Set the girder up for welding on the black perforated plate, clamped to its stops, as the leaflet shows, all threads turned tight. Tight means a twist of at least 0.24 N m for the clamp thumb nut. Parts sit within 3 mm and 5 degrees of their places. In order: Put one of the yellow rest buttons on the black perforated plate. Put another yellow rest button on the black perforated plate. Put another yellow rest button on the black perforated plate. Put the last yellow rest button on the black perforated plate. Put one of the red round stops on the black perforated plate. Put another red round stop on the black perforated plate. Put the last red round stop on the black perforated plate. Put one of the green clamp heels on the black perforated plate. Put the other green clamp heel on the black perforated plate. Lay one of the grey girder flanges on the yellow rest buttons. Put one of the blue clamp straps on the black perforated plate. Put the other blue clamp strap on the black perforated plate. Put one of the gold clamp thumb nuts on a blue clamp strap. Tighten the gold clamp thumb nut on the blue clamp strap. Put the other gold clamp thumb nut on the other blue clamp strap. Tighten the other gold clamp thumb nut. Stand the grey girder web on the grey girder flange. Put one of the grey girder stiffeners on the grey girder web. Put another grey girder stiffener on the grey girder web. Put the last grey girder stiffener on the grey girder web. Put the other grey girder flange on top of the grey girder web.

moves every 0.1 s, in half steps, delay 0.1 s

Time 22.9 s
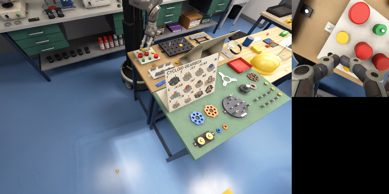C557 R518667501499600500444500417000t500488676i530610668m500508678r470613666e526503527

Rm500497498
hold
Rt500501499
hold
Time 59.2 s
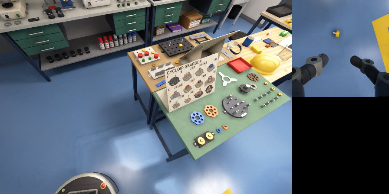C557 R399834059497598482599500485039t500466675i530621660m500528677r470621660e401675106

R505532495489546504500t500499500m500502501
R505532493489546506500t500502500m500498500
R505532493487544507500t500501501i500503497m500503501r500503497
R507532493487546509500
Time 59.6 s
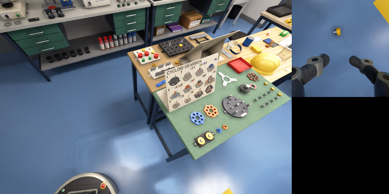C557 R400841057487596477587500451038t500467675i530622659m500528677r470622659e422683104

R506540491488554511500i500503497r500503497
R508548488488562513500i500504496e630588517
R509554486489568516500r500504496e626604520
R509560486491572518500e609618513
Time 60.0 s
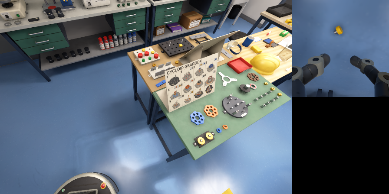C557 R401851055470593479558500418039t500467676i530622659m500530678r470622660e447700107

R507568484492576520500e579624497
R503578483494576522500e541624471
R499586484498572521500e506626446
R496582489499560516500e489614445
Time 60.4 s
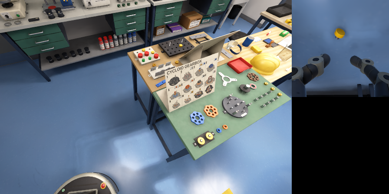C557 R401866052448586499504501400039t500468676i530622659m500530678r470622659e457727101

R493570495500538510500
R494548499501518504500
R496522501500506500500
hold
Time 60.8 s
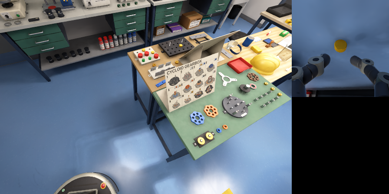C557 R400879051444582513478501402039t500468676i530622659m500530678r470622659e455741095

hold
hold
hold
R500500498
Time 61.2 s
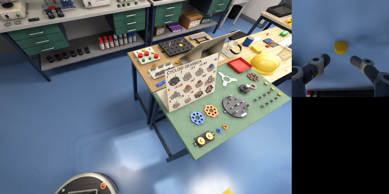C557 R400879051444582513478500402039t500468676i530622659m500530678r470622659e455741095

R502500498
hold
hold
hold
R496512501
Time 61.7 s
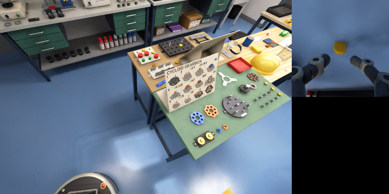C557 R400879051444582513478500402039t500468676i530622659m500530678r470622659e455741095

R490524502500502500500
R487532505
R487534505
R490532502
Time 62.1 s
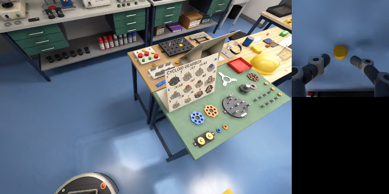C557 R398886052444582513477500403039t500468676i530622659m500530678r470622659e454746093

R492524502
R496514503
R498508500
hold
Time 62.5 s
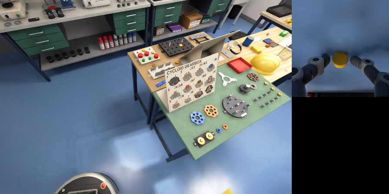C557 R396890052444582513477500403039t500468676i530622659m500530678r470622659e453750093

hold
R500500500
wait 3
Rt500505500i500503497m500495500r500503497
hold
Rt500505500m500495500
Rt500505500i500503497m500495500r500503497
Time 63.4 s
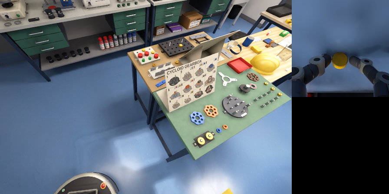C557 R396890052444582513477500403032t500471676i530621660m500526678r470621660e453750093

Rt500505500m500495500
Rt500503499m500496499
Rt500510496i500501499m500485494r500501499
Rt500516493i500497502m500475489r500497502
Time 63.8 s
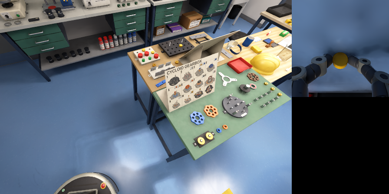C557 R396890052444582513477500403028t500473676i530621661m500524678r470620661e453750093

R500498500t500519493i500494505m500472488r500494505
R502494500i500493505m500472488r500494505
R504488501i500494504r500495503
R504482499i500495503r500496503
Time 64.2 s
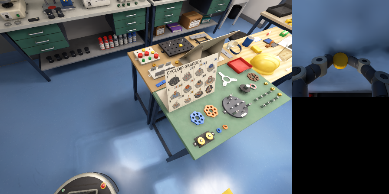C557 R397889052444582513477500403025t500475675i530613667m500523677r470612667e453748093

R506466499499500496500i500493504r500496503
R508440500498498488500i500492505r500495503
R509424504496494478500i500492505r500498501e478388500
R504422507493492467500e452368495
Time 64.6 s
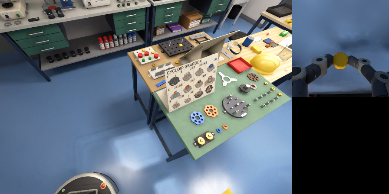C557 R398879052450586511479500402025t500475675i530604672m500523677r470606671e451733093

R500426510494490458500r500498501e418360486
R498428509493490456500e390368481
R497440507497490462500r500496502e382392482
R495454507498492468500r500496502e378418483
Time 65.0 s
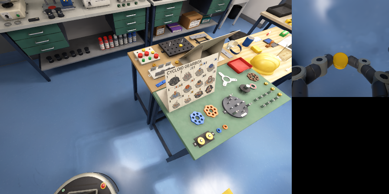C557 R399864053476597503487500401025t500475675i530600674m500523677r470605672e430705090

R495462507498492468500e375434486
R495462507498492468500r500496502e372444491
R495462507500494467500e367454496
R495462505500494467500e368462504
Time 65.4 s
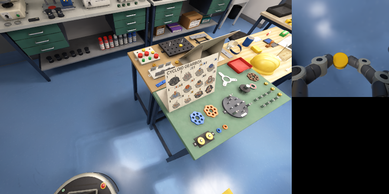C557 R399855055499600500494500400025t500475675i530600674m500523677r470600674e404692089

R495464505499492465500r500497501e373472509
R495464507501492463500e382482511
R495464505501492463500e394490513
R495466505501490463500r500498501e413496513
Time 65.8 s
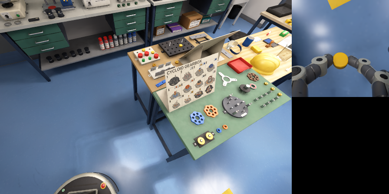C557 R398847057524597500500500400025t500475675i530600674m500523677r470596676e380687092

R495466505503490463500e427502510
R493460507504490456500e420512508
R492452510505488444500e401526505
R490448510508486437500
